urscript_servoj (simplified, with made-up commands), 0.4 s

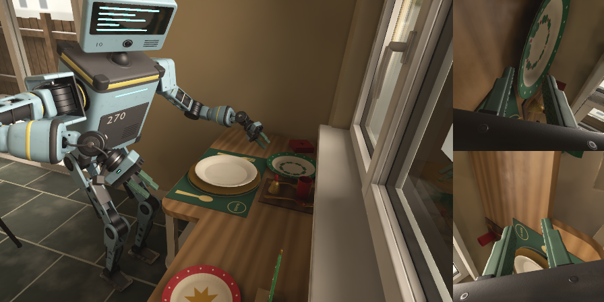R joints 127 76 -108 123 68 -40 -62, 530 -294 188, 62 35 -71, -61 -35 -71, 31. L joints 31 48 4 86 -97 37 50, 593 495 62, 86 -27 -44, 42 -14 90, 35. Torso joints 399. Base. Camera 1052 -787 670, -43 79 -44, 86 50 5
right: servoj([2.2163, 1.3284, -1.8774, 2.1539, 1.1794, -0.6976, -1.0866])
right: rq_move(183)
left: servoj([0.5474, 0.8388, 0.0621, 1.4998, -1.6891, 0.6509, 0.8653])
left: rq_move(174)
set_torso([0.399])
set_base([0.000, 0.000, 0.0000])

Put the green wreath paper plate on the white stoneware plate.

right: servoj([2.2159, 1.3273, -1.8776, 2.1520, 1.1803, -0.6970, -1.0875])
left: servoj([0.5950, 0.8147, 0.0288, 1.4515, -1.6925, 0.6485, 0.8374])
set_base([0.000, 0.000, -0.0001])
